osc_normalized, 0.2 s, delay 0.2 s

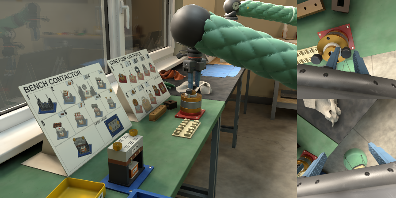R 756 -248 281, 0 1 -100, -32 -95 0, 110. L 749 104 133, -1 0 -100, -18 -98 0, 35. Camera 51 1210 474, 63 -71 -30, -75 -66 -1

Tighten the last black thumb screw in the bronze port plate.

[0.000, -0.002, -0.001, 0.000, 0.000, 0.000, -1.00, 0.004, 0.001, -0.003, -0.004, -0.002, 0.662, 0.36]
